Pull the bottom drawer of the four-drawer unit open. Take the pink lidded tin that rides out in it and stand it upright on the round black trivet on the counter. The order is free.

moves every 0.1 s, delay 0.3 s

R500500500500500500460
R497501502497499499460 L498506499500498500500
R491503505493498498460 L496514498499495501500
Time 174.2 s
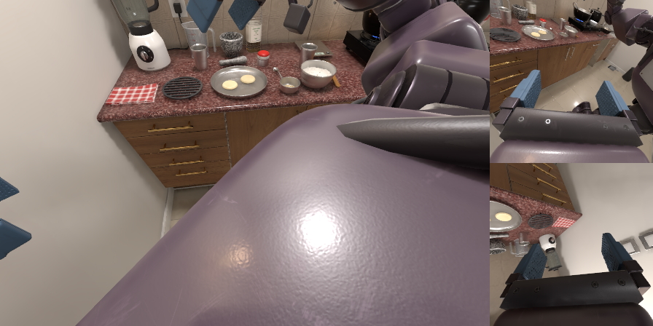C554 R487523342438576519448478417094e586531360 L426549272564514576577487438094e417609184

R483507508487496496460 L493523496498492502500
R475511510482494495460 L492529496498491502500
R475511509482495495500e494470502 L493526497499492501500
R481509507487497497500e496471500 L495518498499494501500
R487508504491498499500e498479499 L497511498499496501500
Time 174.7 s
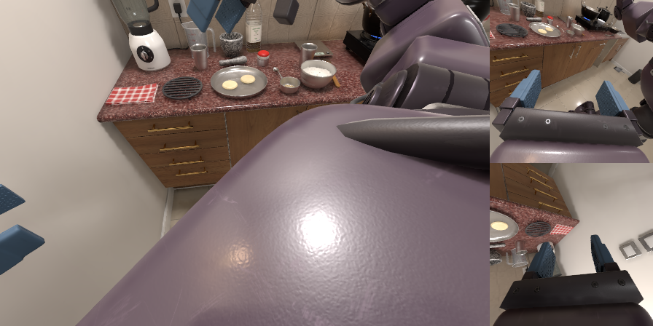C554 R483525344440580509450472418061e585528361 L424555271558516580581488443094e420611179

R488508502492499499500 L498510498499497501500
R487508502492499499500 L497509499499497500500
R487507502492498499500 L497509499499497500500
R487508502492498499500e493473498 L498509499500497501500
R485511504489500499500e489493505 L497512499500496501500
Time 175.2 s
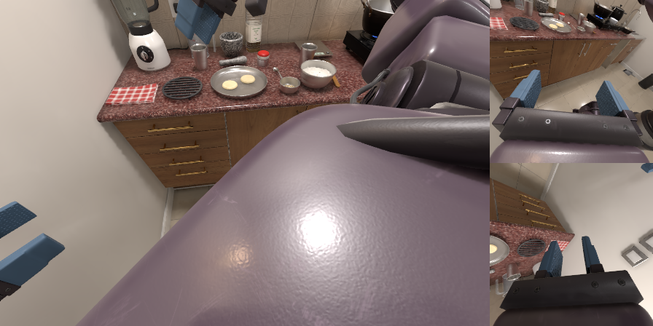C554 R473530347445582486452455425036e583515361 L421565270549519585587488452094e427614172

R481517503486501499500 L496515498499495501500
R477524501483501499500 L495519498498495501500
R474528500482501499500 L495520498499494501500e518504491
R470535497479503500500 L493524496499492501500e524505489
R467545496475506500500 L492529495499491502500e526505487
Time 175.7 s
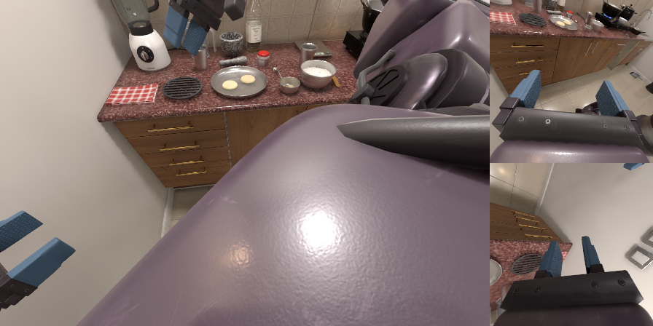C554 R465536348447579468452441435036e576512364 L420571269543520588590489459094e432615168

R468554497473508501500 L491533496498491502500e526504486
R470556498473510501500 L490533495498491502500
R474555498475513502500 L490531494499491502500
R476557499477515501500 L489532494499491502500
R478559501478516501500 L489532494498491502500
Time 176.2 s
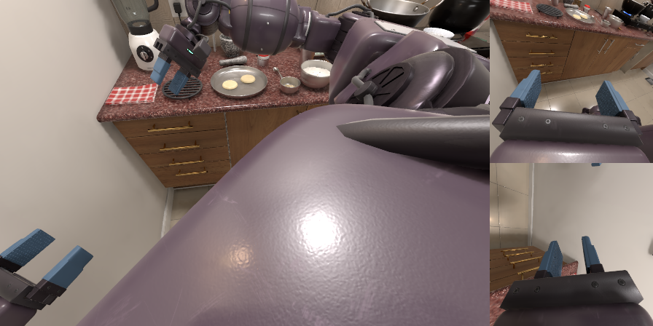C554 R449558347443559443448420470036e562540369 L416585267529524593596491473094e444617162

R479559503479517501500 L489532494498491502500
R480559505481518500500 L489531494498491502500
R481559507482519499500 L488531494498491501500e519501497
R482560510484521498500 L488531494498492501500e518501499
R484561512486522497500 L489530494498493502500
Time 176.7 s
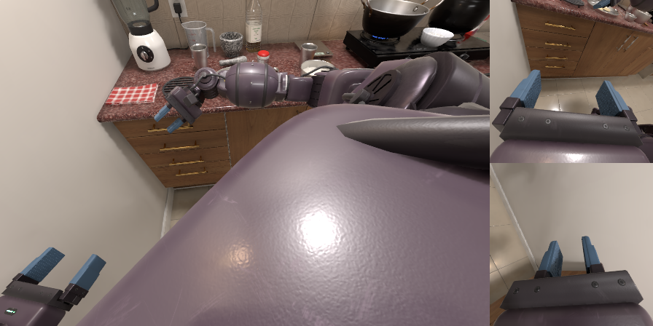C554 R436588348426534442448417519036e556568363 L410602264513527596599494489094e455618156

R485561514489523496500 L491524495498494502500
R485562516491524495500 L494517497498496501500
R486563518493525492500 L497508499499498500500
R487561520495525491500 L499503500
R488555521499525490500
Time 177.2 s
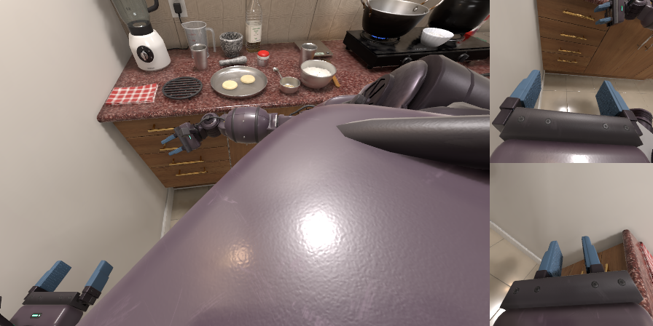C554 R428617353411525463457428555036e552589350 L404616261501530595600496501094e463618155

R490551520501524489500
R491541520503521489500
R494534517504517490500
R496529518505516490500e465478518
R497532517506517489500e463488507
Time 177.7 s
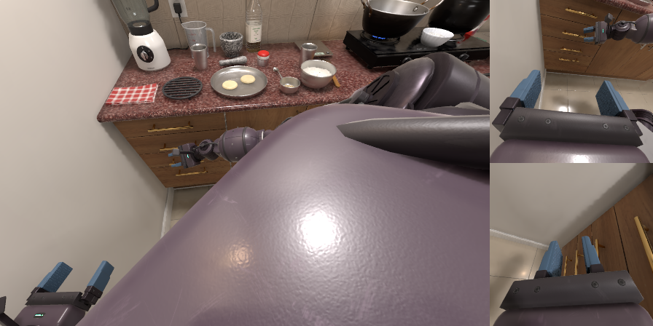C554 R420650363408540504477438575036e541595345 L404618261499531595600496502094e464618155

R495536519508519486500e455493498
R494536521510521484500
R494534521512522483500
R495530519512520484500
R496524515511517486500
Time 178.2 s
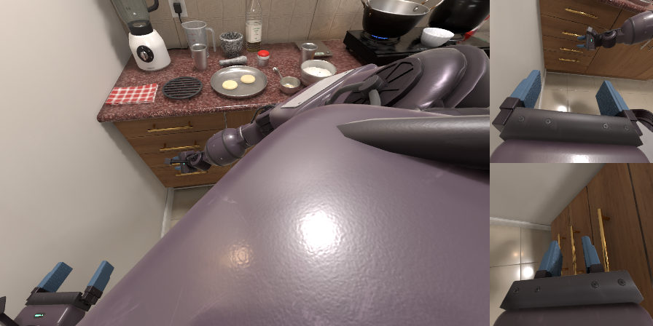C554 R418667372425554537488434574036e522587351 L404618261499531595600496502094e464618155

R498517511509513489500
R499511506506509492500
R499506504503505495500
hold
hold
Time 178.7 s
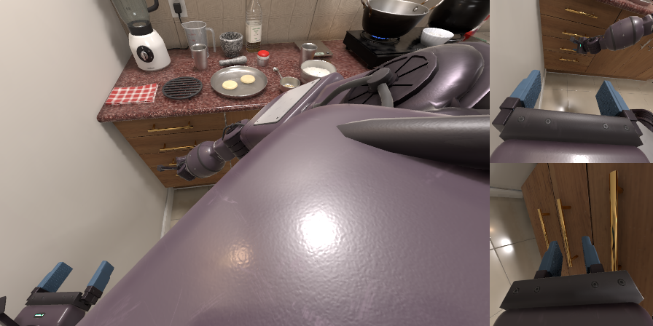C554 R416680381455559567492423563036e498591337 L404618261499531595600496502094e464618155

hold
hold
R501503499 L500502500
R502510498e503511501 L501508500e495503493
R503518497499500499500e508522507 L501515499499500499500e490507488
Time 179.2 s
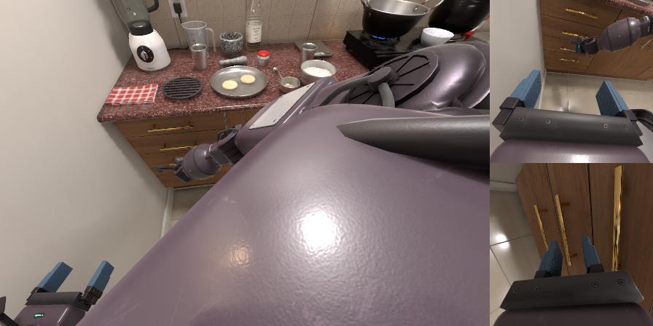C554 R416681382458559569491422562036e494592333 L404618261499531595600496502094e464618155

R503527497e513531513 L500522499e488512487
R502528500500500499500e512535513 L500525500500500499500e489515488
R502532498e509538508 L501530499500500499500e490515488
R501527499500500500500e510535510 L501526499e491515491
R501523499e511532513 L500522500e493515493
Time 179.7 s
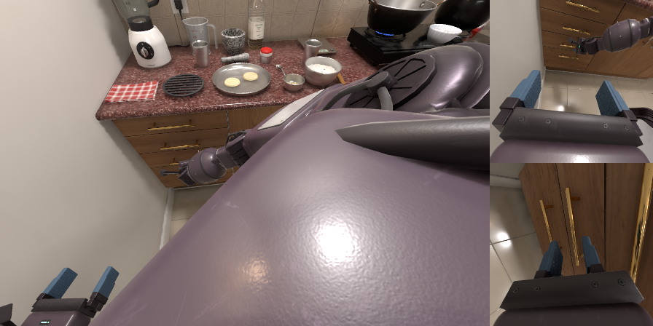C554 R420684378459561568490423563036e500595332 L407619258499532595600495503094e464616149

R501521500500500500500e511530513 L500520500500500500500e494515495
R500522499e509531510 L500522499e495515495
R500520500e510531510 L500520499e496516496
R500519500e510531510 L500519500500500500500e495516497
R500519501e509531508 L500520500e495516496
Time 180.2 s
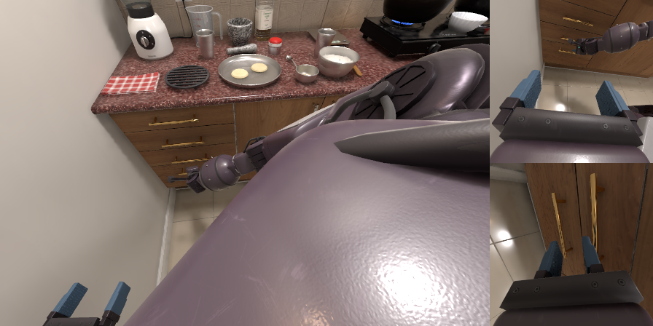C554 R430685370460562568489424564036e514600330 L417620251500532595600494502094e468611137

R499520500e508532506 L500520500e495515496
R499518502e508531505 L500519501e495515497
R498517501e508531503 L500519501e496515497
R498515502501500501500e507531502 L499518500e496515497
R497515502e507531500 L498516501501500501500e496515497
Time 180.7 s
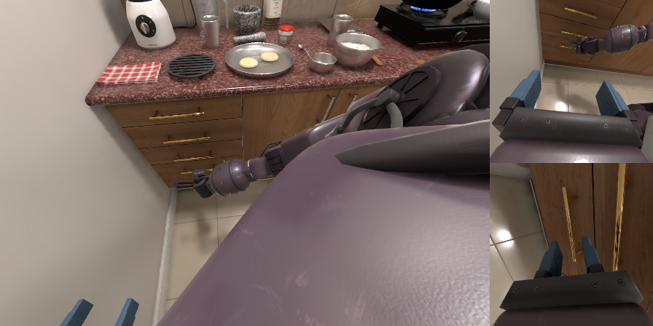C554 R440682363460562568489424564036e529601327 L427616243500532595600494502094e476604128

R496513503501500502500e507531498 L498515501e496515498
R496508503e507530498 L499511501501500501500e496515498
R496502503501500501500e506522495 L499506501501500502500e496511498
R496497503502500501500e503511493 L499500501e497504499
L499498501e498500500
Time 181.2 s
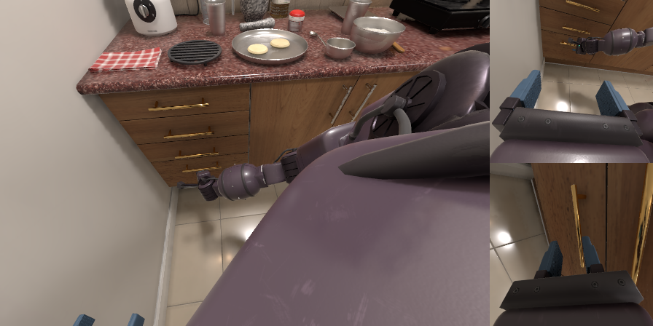C554 R447676358459561568490423563036e540604322 L434612238499532595600495502094e481598121

hold
R502504499
hold
R499503503
R496508509499501500500
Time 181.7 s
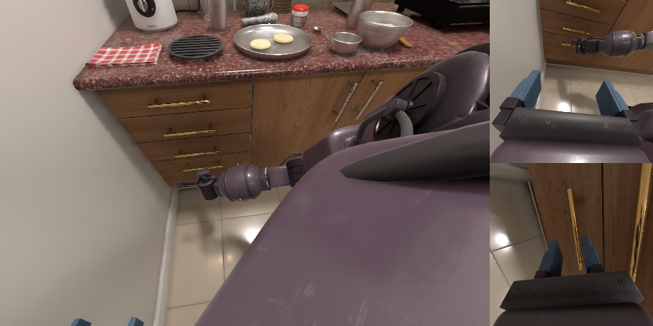C554 R447672358458559569491422562036e543606319 L434609237499531595600497502094e481598119

R491513517
R487517525
R486520528
R487519526500501500500
R489517521
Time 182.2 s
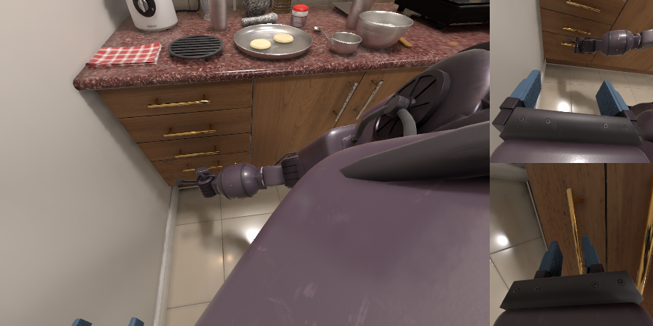C554 R445675362459560569492422562036e539606320 L435609237499531595600496502094e481597119

R491513516
R494510511
R497505505
hold
hold
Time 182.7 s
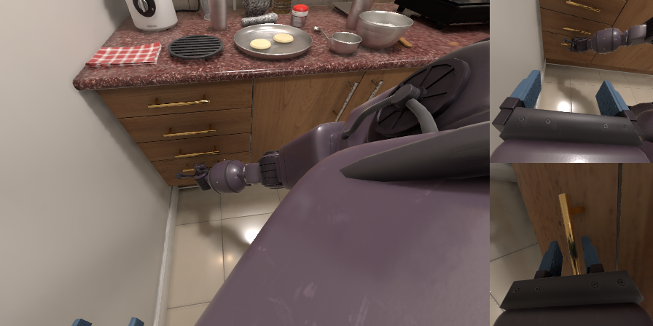C554 R438684375460559570493422562036e522604319 L435609237499531595600496502094e481597119

R500501500499500500464
hold
R500500500500500500500
hold
hold
